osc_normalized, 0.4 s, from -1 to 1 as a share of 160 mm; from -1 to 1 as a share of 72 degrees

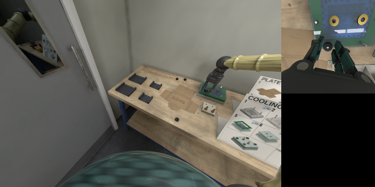R 728 -522 83, 0 0 -100, -77 -64 0, 35. Base. Camera 132 1 597, 72 3 -70, 4 -100 0

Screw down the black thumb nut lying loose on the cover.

[0.000, 0.000, 0.000, -0.006, -0.003, 0.347, 0.68, 0.000, 0.000, 0.000]
